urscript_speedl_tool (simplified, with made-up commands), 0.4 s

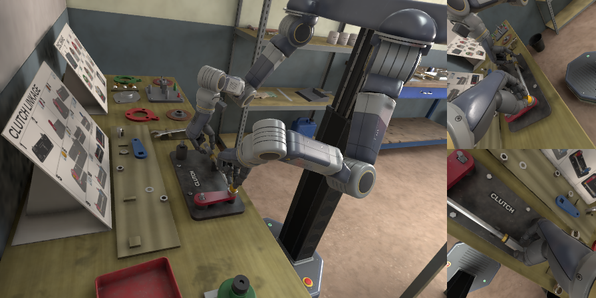R 19 484 794, 49 86 17, -79 51 -34, 5, tips 16 32 124, 15 60 125, 7 45 63, -11 42 56, -22 41 51. L 98 453 590, -2 100 3, 35 3 -94, 3, tips 15 -38 124, 24 -56 125, 6 -56 125, -10 -40 66, -22 -40 59. Base. Camera 527, 8 51 85, 99 -15 0

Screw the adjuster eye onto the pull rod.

right: speedl(in_tool([0.001, 0.003, 0.000, 0.40, 0.01, -0.01]), a=5)
right: rq_move(255)
right: set_thumb([0.000, 0.000, 0.000])
right: set_index([0.000, 0.000, 0.000])
right: set_middle([0.000, 0.000, 0.000])
right: set_ring([0.000, 0.000, 0.000])
right: set_little([0.000, 0.000, 0.000])
left: speedl(in_tool([0.000, 0.000, 0.000, 0.00, 0.00, 0.00]), a=5)
left: rq_move(225)
left: set_thumb([0.000, 0.000, 0.000])
left: set_index([0.000, 0.000, 0.000])
left: set_middle([0.000, 0.000, 0.000])
left: set_ring([0.000, 0.000, 0.000])
left: set_little([0.000, 0.000, 0.000])
set_base([0.000, 0.000, 0.000])
